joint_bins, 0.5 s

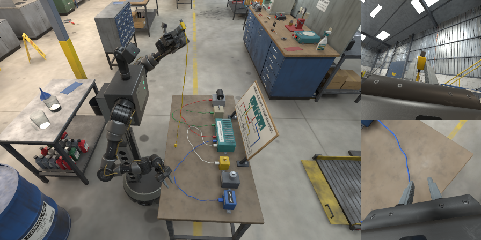R joints -25 31 5 127 -23 -78 76, 344 -439 940, 42 -33 -84, -62 -79 0, 35. L joints 121 13 -71 113 10 -67 88, 420 -73 1837, 55 -48 68, -66 -75 0, 19. Torso joints 930. Base. Camera 481 -1025 2163, -6 70 -71, 100 6 -2

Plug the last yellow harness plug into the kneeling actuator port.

128 128 128 128 128 128 128 81 128 128 128 128 128 128 128 0 128 128 128 128
